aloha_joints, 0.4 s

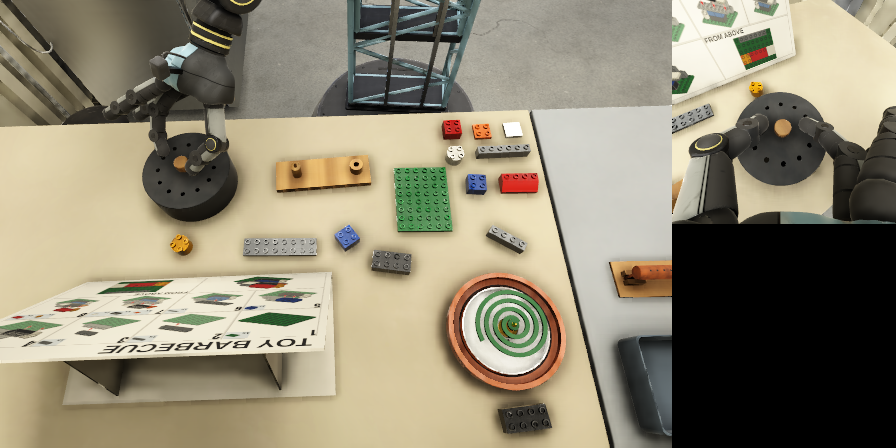R joints 70 44 25 138 -6 -44 65, 524 -404 97, 66 -37 -66, -47 -88 3, 41, tips 0 -33 176, 30 125 157, 0 31 178, -30 125 157. Torso joints 510. Camera 871 -89 666, -38 -7 -92, -9 100 -4
[1.225, 0.775, 0.438, 2.407, -0.112, -0.769, 1.128, 0.27, 0.000, -0.033, 0.176, 0.030, 0.125, 0.157, 0.000, 0.031, 0.178, -0.030, 0.125, 0.157, 0.510]

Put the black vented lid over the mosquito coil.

[1.216, 0.818, 0.425, 2.398, -0.118, -0.801, 1.117, 0.27, 0.000, -0.033, 0.176, 0.030, 0.125, 0.157, 0.000, 0.031, 0.178, -0.030, 0.125, 0.156, 0.510]
